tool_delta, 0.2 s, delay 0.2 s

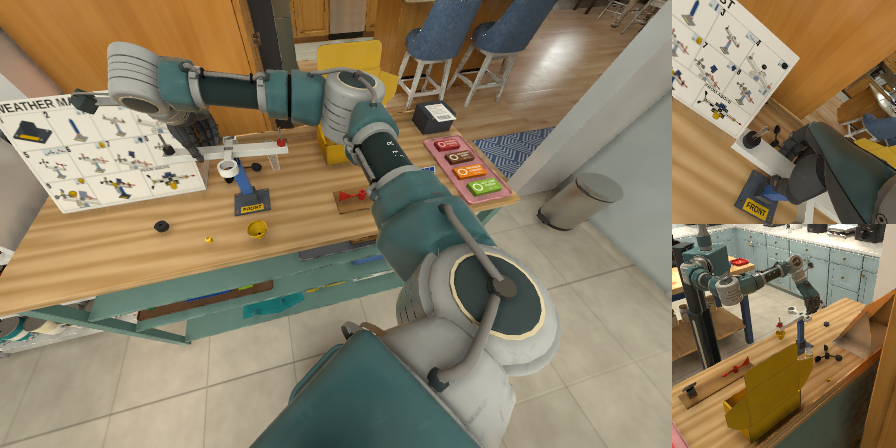R -332 356 453, 0 100 -3, -25 3 97, 25, tips 15 27 124, 21 66 125, 4 66 125, -12 66 122, -28 63 109. Base. Head -44 56. Camera 559, 0 83 56, 100 0 0

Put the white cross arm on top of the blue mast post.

R501497506495491499485t500525492i499487496m500492497r501494498l500500500 B500500500 E501500
